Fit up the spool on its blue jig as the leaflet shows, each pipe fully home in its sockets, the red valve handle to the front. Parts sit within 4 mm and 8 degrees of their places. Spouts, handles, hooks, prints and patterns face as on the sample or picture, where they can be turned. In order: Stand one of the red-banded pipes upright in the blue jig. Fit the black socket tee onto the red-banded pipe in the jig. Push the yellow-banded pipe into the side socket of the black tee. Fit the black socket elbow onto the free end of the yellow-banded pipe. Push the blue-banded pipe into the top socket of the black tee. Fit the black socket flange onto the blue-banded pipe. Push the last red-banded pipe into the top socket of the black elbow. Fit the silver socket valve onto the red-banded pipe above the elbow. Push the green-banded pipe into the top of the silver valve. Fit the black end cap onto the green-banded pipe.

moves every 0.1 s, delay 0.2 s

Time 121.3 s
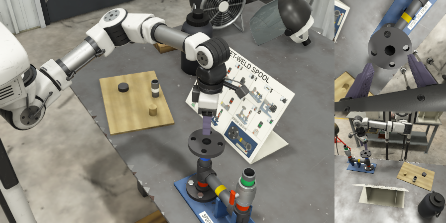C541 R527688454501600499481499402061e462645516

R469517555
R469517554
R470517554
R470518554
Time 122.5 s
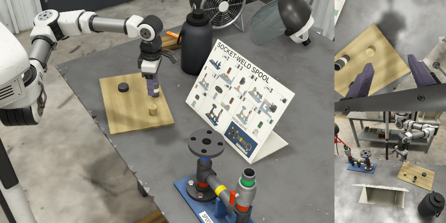C541 R487711525501600500482500402061e399664550

R470520553e467514497
R470521553
R470521553
R470523552
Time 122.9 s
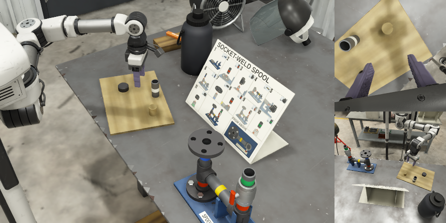C541 R474720549501600499482499402061e383672549

R472526550501499500500
R474531546
R480536536
R487538524
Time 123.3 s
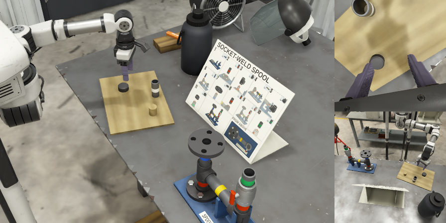C541 R461730572501600500482500402061e373677547

R494532512
R498522505
R500511501
hold
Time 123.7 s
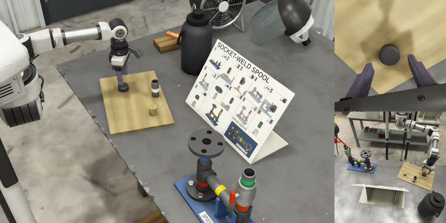C541 R454746583500600500483500402061e371684546

hold
hold
hold
R500508500
R499516500499500500500
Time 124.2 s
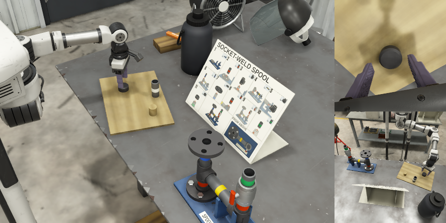C541 R454749584501600500483500402061e371685546

R499518500
R500516500
R500510500
hold
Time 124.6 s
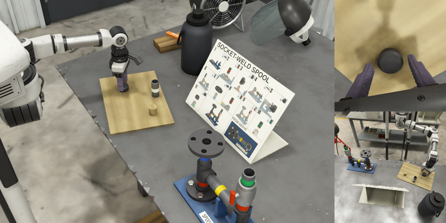C541 R454754584501600499483500402061e372687546

R500500500
hold
R500500500500500500460
R500500500500500500460
R500500500500500500460
R500500500500500500460
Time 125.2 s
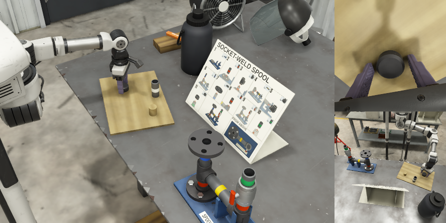C541 R454756584500600500483500402061e372689546

R500500500500500500460
R500500500500500500490
R500500500500500500490
R500500500500500500490
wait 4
R501491499
R502480497
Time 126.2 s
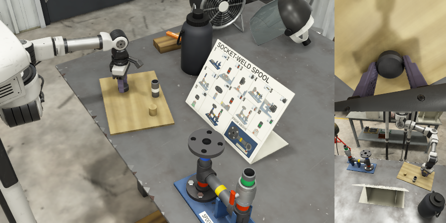C541 R454756584500600500483500402045e372689546

R505468491
R509462483
R517460471
R523464460
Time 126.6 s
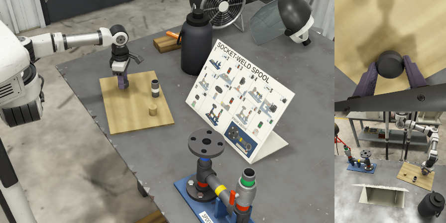C541 R455749582501600500483500402045e371685546

R526470453e512489504
R528475450e518493505
R529478449500501500500
R529478449
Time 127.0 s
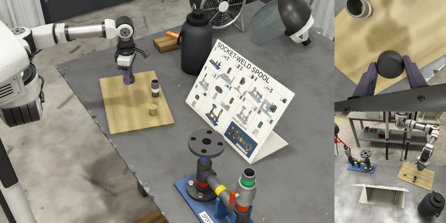C541 R464733566501600500483500402045e375678547

R529478449
R530479449
R530479449
R529479449
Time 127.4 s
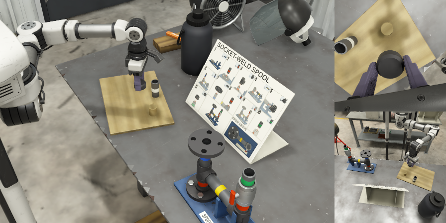C541 R477723543501600500482500402045e386673550

R529479449
R529479448
R529480448e548487492
R530480448e549489489
